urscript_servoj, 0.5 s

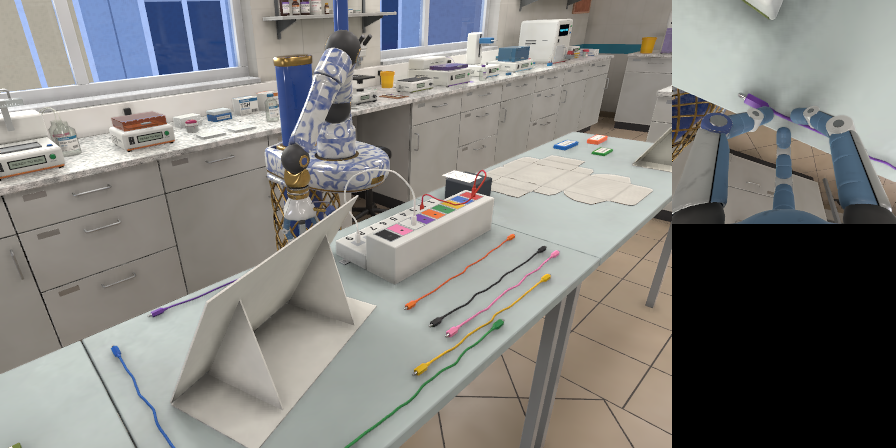R joints 31 49 -30 107 41 35 3, 321 -365 22, 0 0 -100, -1 -100 0, 21, tips 0 -22 145, 15 9 146, -14 8 145. Torso joints 583. Base. Camera 1217 -991 593, -69 58 -42, 66 75 -4
servoj([0.5367, 0.8509, -0.5281, 1.8706, 0.7117, 0.6145, 0.0610])
rq_move(217)
set_thumb([0.000, -0.022, 0.145])
set_index([0.015, 0.009, 0.146])
set_middle([-0.014, 0.008, 0.145])
set_torso([0.583])
set_base([0.000, 0.000, 0.0000])

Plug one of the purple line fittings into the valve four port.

servoj([0.5381, 0.8534, -0.5266, 1.8675, 0.7123, 0.6159, 0.0607])
rq_move(129)
set_thumb([0.000, -0.047, 0.148])
set_index([0.038, 0.022, 0.147])
set_middle([-0.037, 0.022, 0.146])
set_base([0.000, 0.000, 0.0002])
